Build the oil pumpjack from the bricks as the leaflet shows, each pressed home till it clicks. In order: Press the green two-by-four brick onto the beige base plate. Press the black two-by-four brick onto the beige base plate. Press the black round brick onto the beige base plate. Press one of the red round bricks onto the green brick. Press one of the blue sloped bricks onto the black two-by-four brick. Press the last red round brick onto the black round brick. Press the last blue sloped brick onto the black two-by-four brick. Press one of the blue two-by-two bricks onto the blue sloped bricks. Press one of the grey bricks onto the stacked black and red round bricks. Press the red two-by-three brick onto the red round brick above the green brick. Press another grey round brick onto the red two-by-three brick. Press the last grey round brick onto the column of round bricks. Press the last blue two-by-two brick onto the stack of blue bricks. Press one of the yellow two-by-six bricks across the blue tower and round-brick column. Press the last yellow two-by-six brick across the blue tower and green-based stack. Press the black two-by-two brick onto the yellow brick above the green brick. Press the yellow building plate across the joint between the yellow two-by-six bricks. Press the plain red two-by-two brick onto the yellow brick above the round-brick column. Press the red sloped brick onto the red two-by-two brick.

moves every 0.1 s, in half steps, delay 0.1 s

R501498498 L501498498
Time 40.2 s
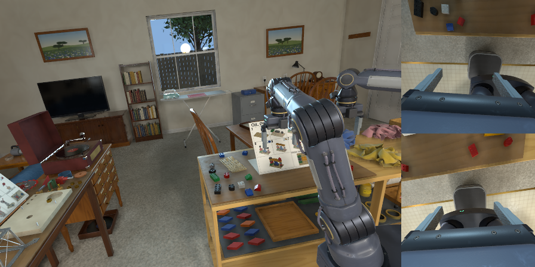C519 R638591460500600500600500508110e696540408 L570591449500600500600500508110e564542372

R501496498 L501494498
R503486499e500486500 L503486499e500486500
R503472497e503472499 L503474497e500472500
R501460496e500460500 L503460497e500460500
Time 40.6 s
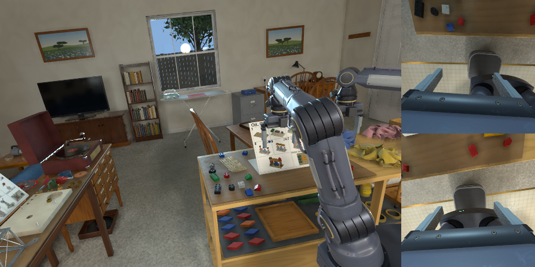C519 R638589460500600500600500508110e695540408 L570589449500600500600500508110e564542372

R501452498e500458500 L501450498e499458502
R501446498e497458501 L501446498e499456502
R503450499e500458500 L503450499e499456502
R503456497e500458500 L503456497e500458500
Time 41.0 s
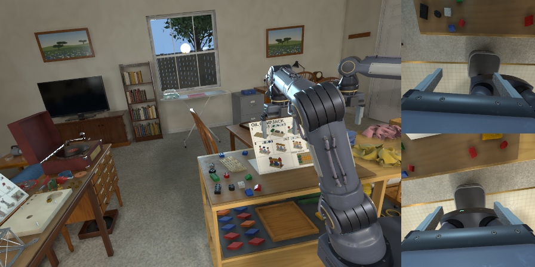C519 R638579460500600500600500508110e695531408 L570579449500600500600500508110e564533372

R503456499e500458500 L501456498e500458500
R501456498e500458500 L501456498e500458500
R501458498e500458500 L503458499e500458500
R501458498e500458500 L503458497e500458500
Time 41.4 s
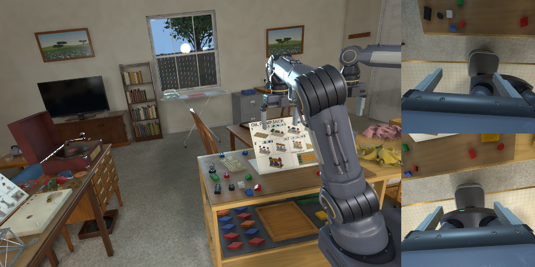C519 R638570460500600500600500508110e695522408 L570570449500600500600500508110e564524372

R503460497e500458500 L501458496e501458498
R503456497e500458500 L501456496e500458500
R503456499e500458500 L501458498e500458500
R501456498e500458500 L503456499e500458500
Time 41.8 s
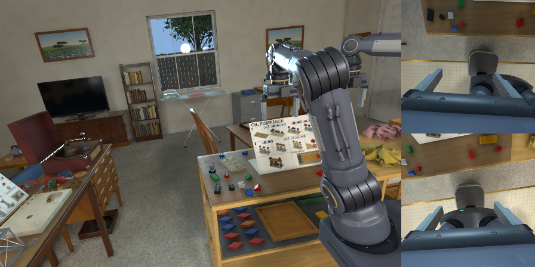C519 R638561460500600500600500508110e695513408 L570561449500600500600500508110e564515372

R501460498e500458500 L503458499e500458500
R501466496e502458501 L501466496e501458498
R501478496e503466499 L501478496e501466498
hold
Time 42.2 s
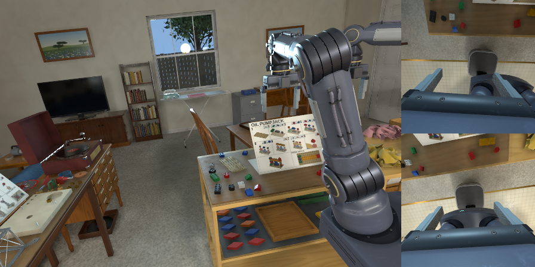C519 R638553460500600500600500508110e695504408 L570553449500600500600500508110e564506372

hold
R503498499
hold
hold
B500500501
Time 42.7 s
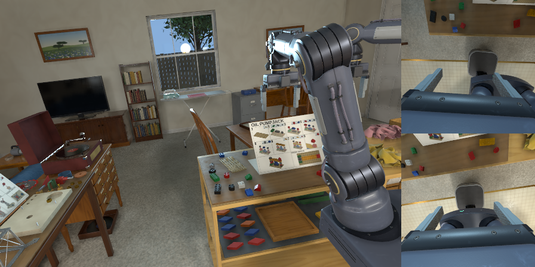C519 R638553460500600500600500508110e695502408 L570553449500600500600500508110e564504372

B501500507
B502500517
B504501529
B505501540
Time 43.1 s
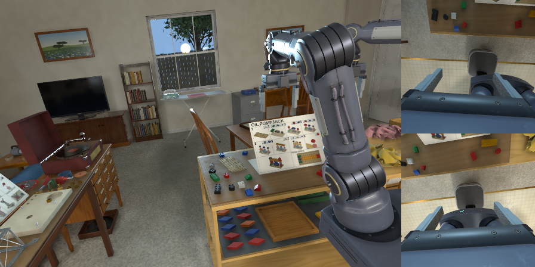C519 R635553461500600500599500511110e694502410 L567553447500600500599500511110e564504370

B506501550
B507501558
B508501567
B509502573
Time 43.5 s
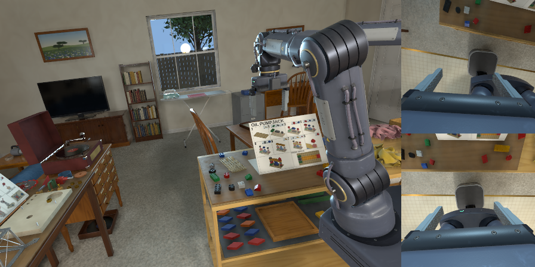C519 R620553461500600500596500526110e687502419 L555553437500600500596500526110e564504361

B509502576
B510502580
B510502579
B510502579
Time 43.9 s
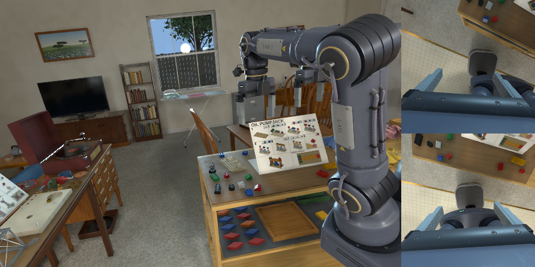C519 R597553456500600500588500548110e673502431 L539553418500600500588500548110e566504347

B509502575
B508501571
B508501567
B507501557
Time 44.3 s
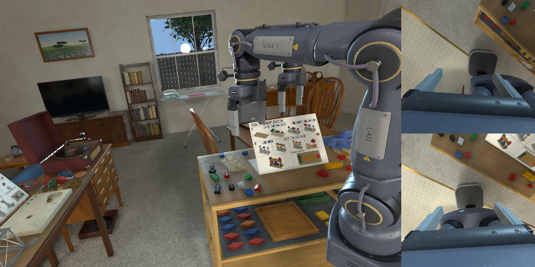C519 R578553448501600500575500566110e657502439 L529553398500600500575500566110e571504334

B506501548
B504501538
B503501527
B502500515
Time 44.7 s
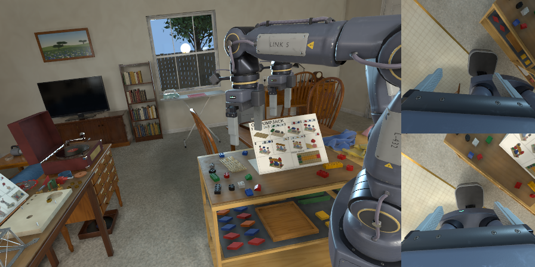C519 R567553440501600500566500575110e645502443 L526553384500600500566500575110e576504326

B501500507
B502499509
B503498518
B505496529
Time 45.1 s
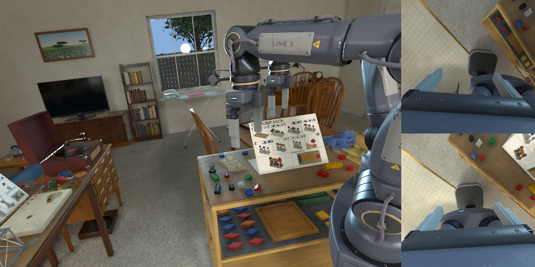C519 R564553438500600500563500577110e642502444 L525553381500600500563500577110e577504324

B507495539
B509494549
B510493558
B511493566
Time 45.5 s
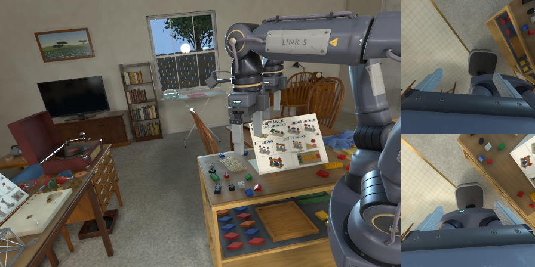C519 R556553433500600500553500585110e634502447 L525553371500600500553500585110e583504321

B513492572
B514491575
B514491580
B514491581
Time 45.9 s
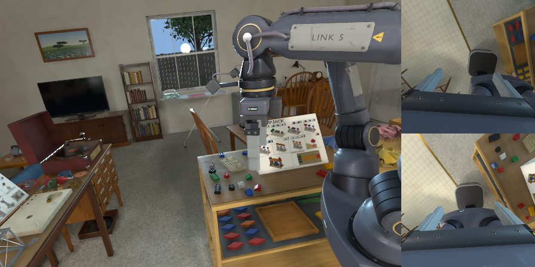C519 R544553420500600500534500594110e618502451 L526553353500600500534500594110e593504317

B514491581
B515491581
B514492575
B513492573
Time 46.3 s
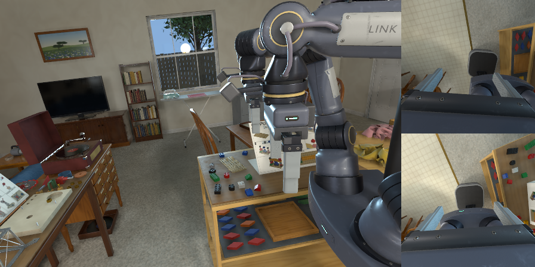C519 R534553404500600500511500599110e599502451 L533553335500600500511500599110e606504315

B511492565
B510493559
B509494550
B508495542
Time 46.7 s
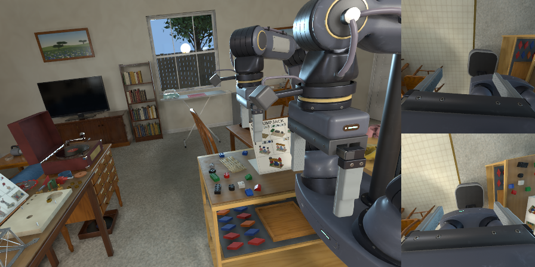C519 R530553390500600500492500600110e583502448 L541553322500600500492500600110e618504316

B506496532
B503498520
B501499509
hold
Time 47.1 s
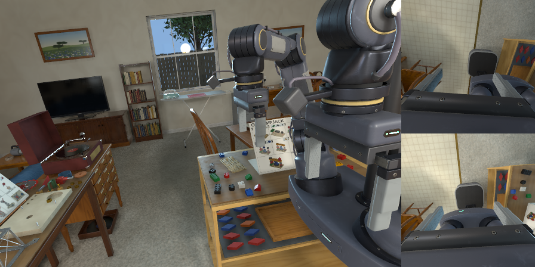C519 R528553383500600500484500599110e575502445 L545553316500600500483500599110e623504318

hold
hold
hold
hold
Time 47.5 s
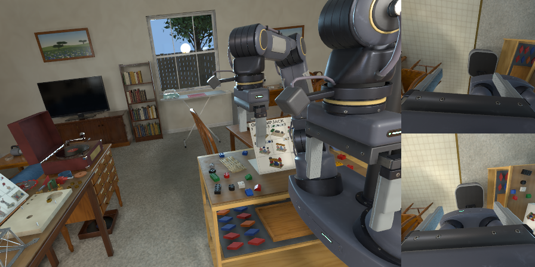C519 R528553383500600500483500599110e575502445 L545553316500600500483500599110e623504318

hold
E496500
E481501
E457502
E426503
E396504
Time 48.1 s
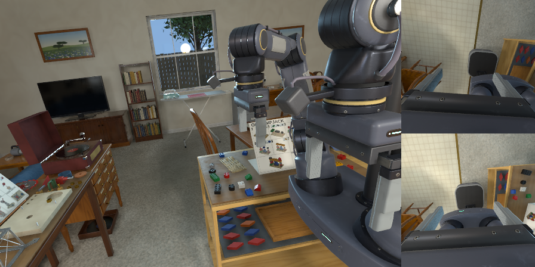C519 R528553383500600500483500599110e575502445 L545553316500600500484500599110e623504318

E371505
E351506
E339507
E333507
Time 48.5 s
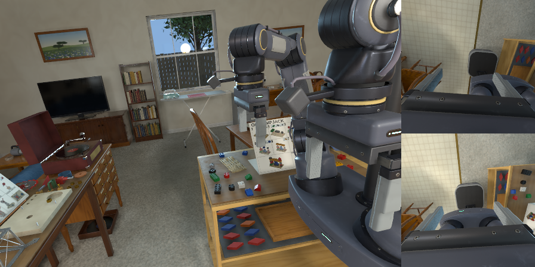C519 R528553383500600500483500599110e575502445 L545553316500600500484500599110e623504318

E334507
E345506
E363506
E386505
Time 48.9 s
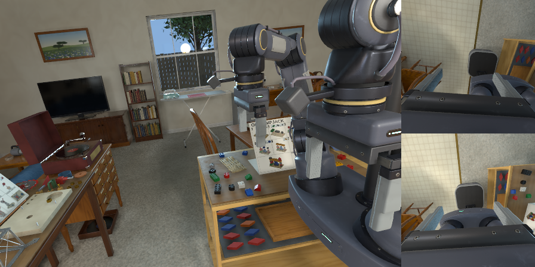C519 R528553383500600500483500599110e575502445 L545553316500600500484500599110e623504318

E415504
E448502
hold
hold
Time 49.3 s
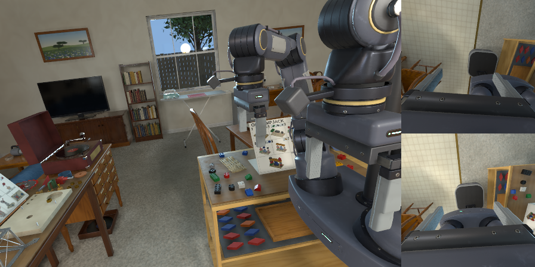C519 R528553383500600500483500599110e575502445 L545553316500600500484500599110e623504318

hold
hold
hold
hold
R500500515500500500460
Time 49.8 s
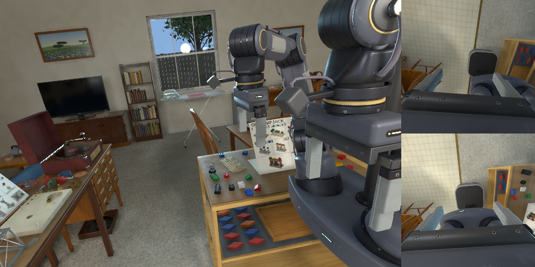C519 R528553383500600500483500599110e575502445 L545553316500600500484500599110e623504318

R496502532500502500460
R492518556500506500460
R489536576500512500460
R487550590500518500460
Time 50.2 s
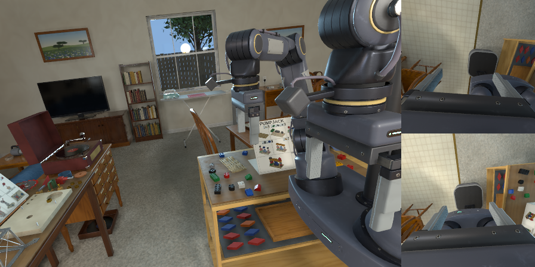C519 R527556391500600500486500599083e576502449 L545553316500600500484500599110e623504318

R487556592500520500472
R487558590500522500500
R485560591500526500500
R485556589500528500500
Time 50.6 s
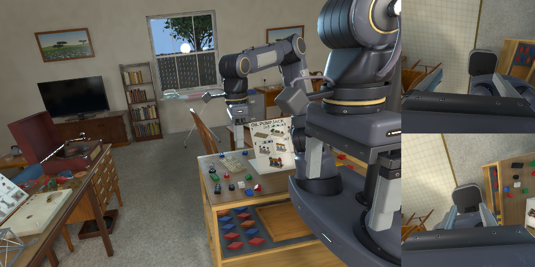C519 R523568410501600500502500600048e581502460 L545553316500600500483500599110e623504318

R487558590500528500500
R488560588501528502500
R486560585501530502500
R486560585500532500500
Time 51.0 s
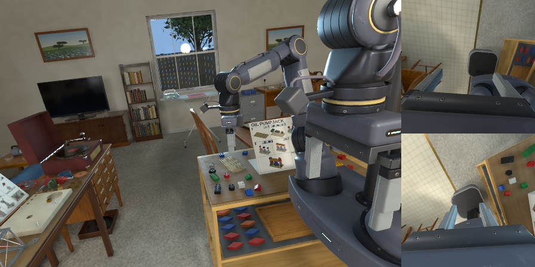C519 R520581429500600500523500597048e585502466 L545553316500600500484500599110e623504318

R486558585500532500500
R486560585500532500500
R488560586502532501500
R487558583502530501500
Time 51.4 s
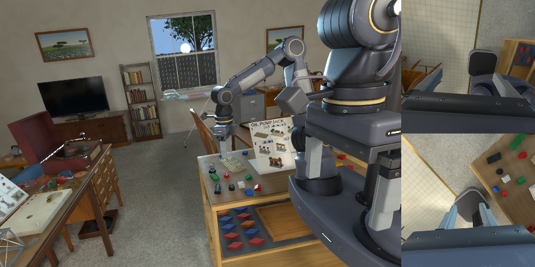C519 R516594447501600500546500589048e584503468 L545553316500600500484500599110e623504318

R487560583499530502500
R486562585499532502500
R486560585502532501500
R487560583502530501500
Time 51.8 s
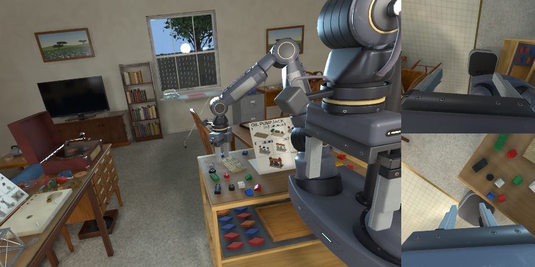C519 R513607465500600499565500576048e578504467 L545553316500600500484500599110e623504318

R487560583499530502500
R487562583499530502500
R487562583502528501500
R489564584502526501500
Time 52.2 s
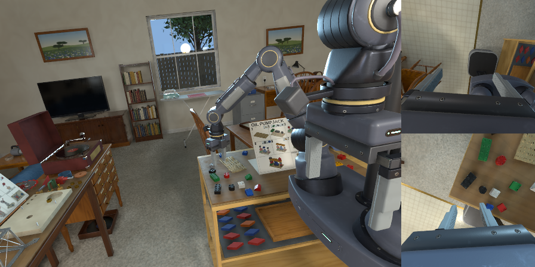C519 R509621482500600499580500560048e566508467 L545553316500600500484500599110e623504318

R487566583499526502500
R487566583499524502500
R487566583502522501500
R488566578502518501500
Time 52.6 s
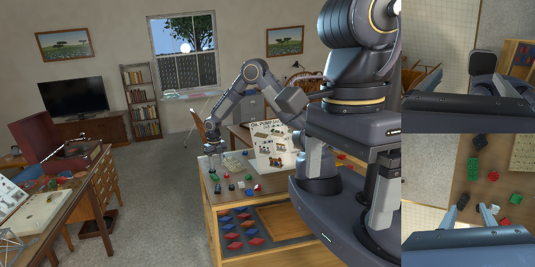C519 R506635501500600499590500544048e552517472 L545553316500600500484500599110e623504318

R488564569501512502500
R491556558
R493546542500502500500
R496532524
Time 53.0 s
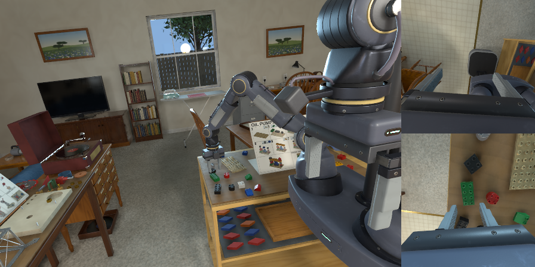C519 R504649514500600500593500537048e543529480 L545553316500600500484500599110e623504318

R499520510
R501506502
R502500501
hold
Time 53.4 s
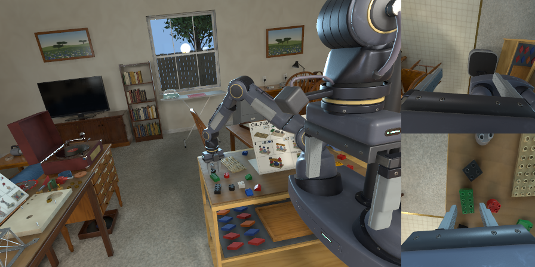C519 R503653517500600500593500537048e540534483 L545553316500600500484500599110e623504318

hold
hold
hold
R502496499
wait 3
R500522500
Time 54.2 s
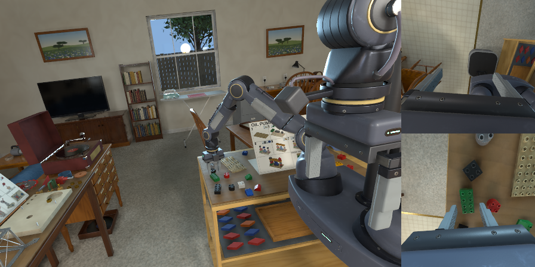C519 R503652517500600500593500537048e540534483 L545553316500600500484500599110e623504318

R499542502500498500500
R499540502
R500526500499498502460
R500514500499500502460
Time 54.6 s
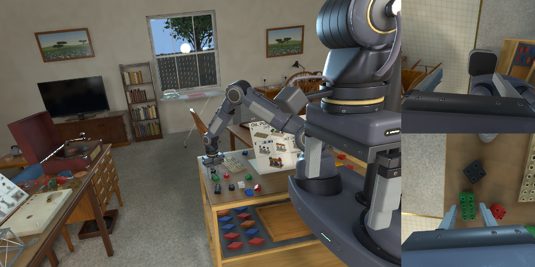C519 R503660517501600500593500538048e538539484 L545553316500600500484500599110e623504318

R502506501500500500460
hold
R502498499502500501460
hold
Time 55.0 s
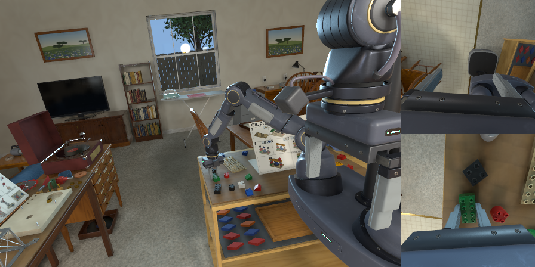C519 R503661517500600500592500538031e537540485 L545553316500600500483500599110e623504318

hold
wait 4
R502486499
R502470499500502500500
R512452503500510500500
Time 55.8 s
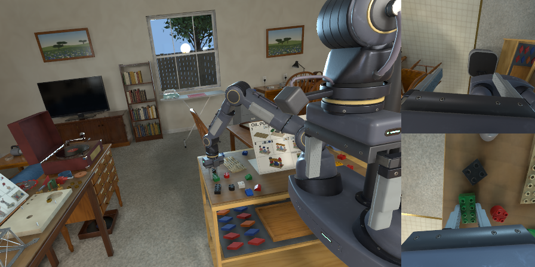C519 R503660517500600500592500538030e537539485 L545553316500600500484500599110e623504318

R523444508500522500500
R537452516500540500500
R548472521498554499500
R552484524500564500500
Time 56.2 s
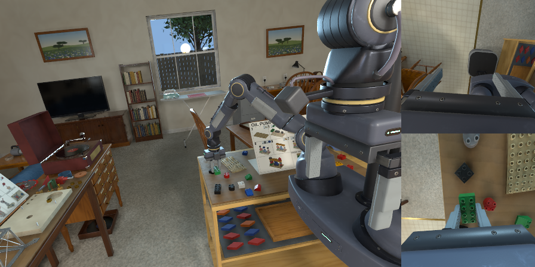C519 R507650519500600500597500522030e542532482 L545553316500600500484500599110e623504318

R550490523500566500500
R548492523500566500500
R548496521500566500500
R548496521500568500500
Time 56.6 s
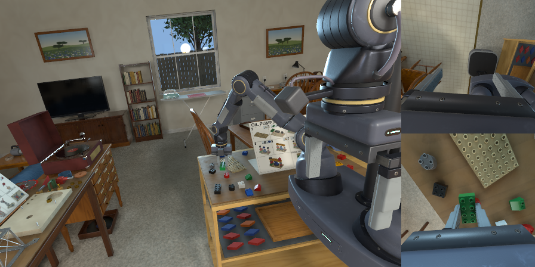C519 R517648524500600500597500474030e545529482 L545553316500600500483500599110e623504318

R548498521500568500500
R550500521500568500500
R550502521500564500500
R550504523500560500500
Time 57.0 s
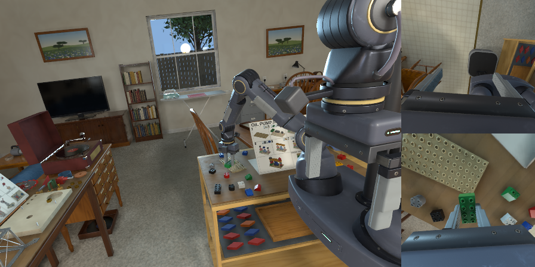C519 R527648529500600500572500430030e546529483 L545553316500600500483500599110e623504318

R548510521500554500500
R543518517500542500500
R531522514500528500500
R520520509
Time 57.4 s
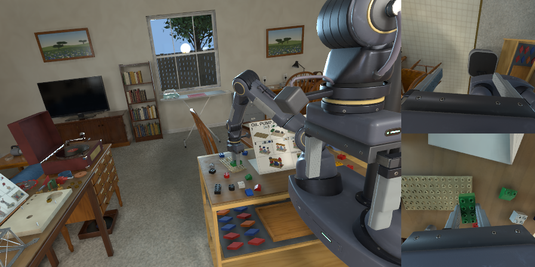C519 R537651533500600499540500408030e546531486 L545553316500600500484500599110e623504318

R510514503502504501500
R504506499
R502502499
hold
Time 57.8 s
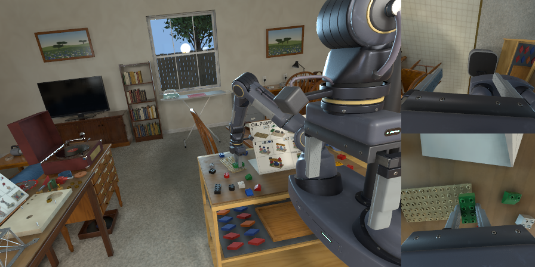C519 R539654534500600500534500406030e545533488 L545553316500600500483500599110e623504318

hold
R499506502
R498514506
R499516504
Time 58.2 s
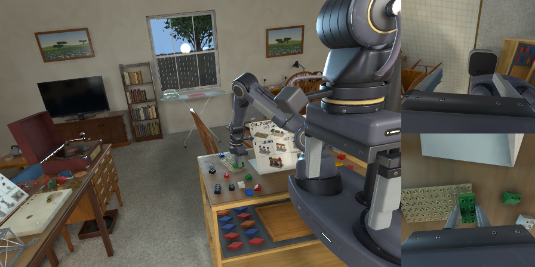C519 R539655535500600500534500406030e545533488 L545553316500600500484500599110e623504318

R501514502
R502510501
R502508499
R502510499
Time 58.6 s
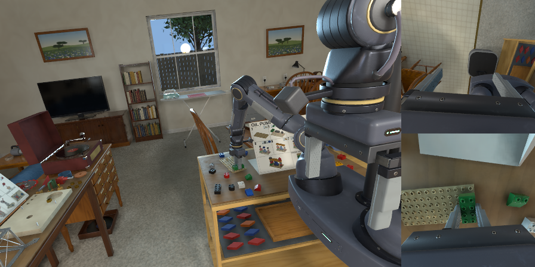C519 R539658536500600500534500406030e544536490 L545553316500600500484500599110e623504318

R502512499
R502520499
R502528499
hold
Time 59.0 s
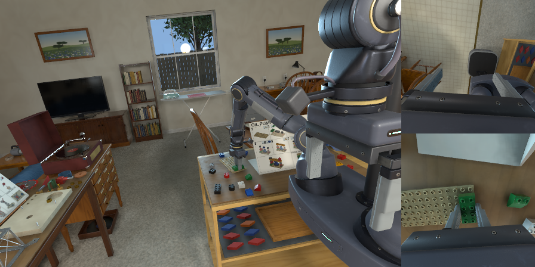C519 R539659535500600500534500406030e544537491 L546553316500600500484500599110e623504318

R501522498
hold
hold
R502512499500500500518
R502502499
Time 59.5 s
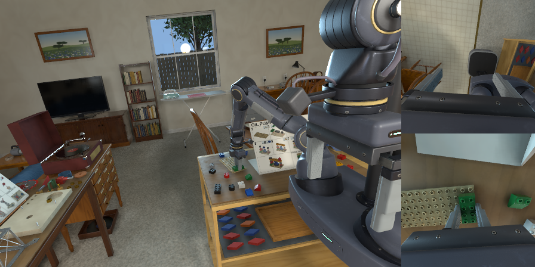C519 R539660535500600500534500406030e544537491 L546553316500600500483500599110e623504318

R502500499
hold
R502496501
hold
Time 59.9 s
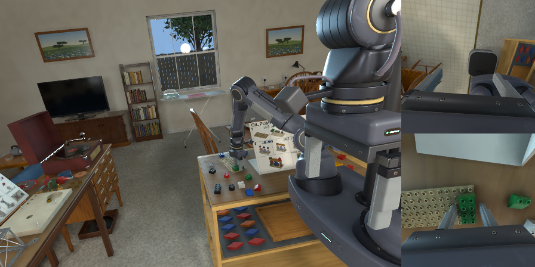C519 R539660535500600500534500406048e544537491 L545553316500600500484500599110e623504318

hold
hold
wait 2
R502484499
R499468496500498500500
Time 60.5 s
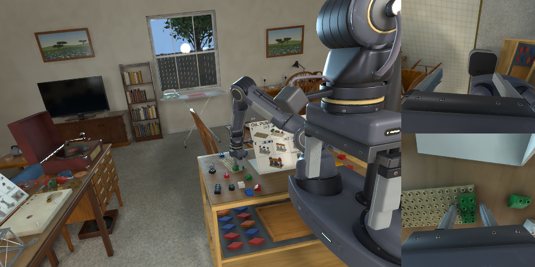C519 R539659536500600500534500406048e544537491 L545553316500600500484500599110e623504318

R487456478500490500500
R472454458500478500500
R460462440500466500500
R454476430500456500500
